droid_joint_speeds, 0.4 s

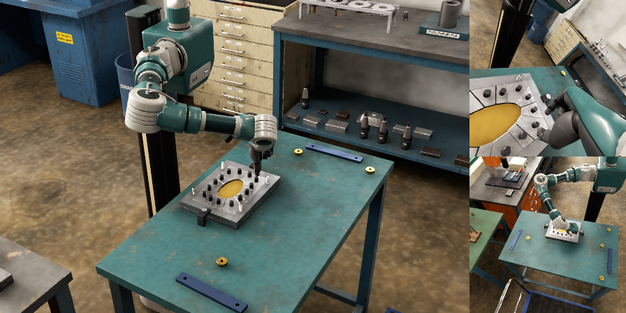R joints 99 61 -113 100 -49 73 85, 431 -196 81, 0 3 -100, -52 86 2, 16, tips 15 25 125, 15 68 126, 6 43 68, -10 41 61, -22 40 55. Torso joints 680. Base. Camera 1051 -1426 993, -42 74 -53, 88 48 -3

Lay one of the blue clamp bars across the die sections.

[0.00, 0.01, 0.00, 0.00, 0.00, 0.01, 0.00, 0.86, 0.000, 0.000, 0.000, 0.000, 0.000, 0.000, 0.000, 0.003, 0.008, 0.000, -0.004, 0.010, 0.001, 0.000, 0.007, 0.000, 0.000, 0.000, 0.000]
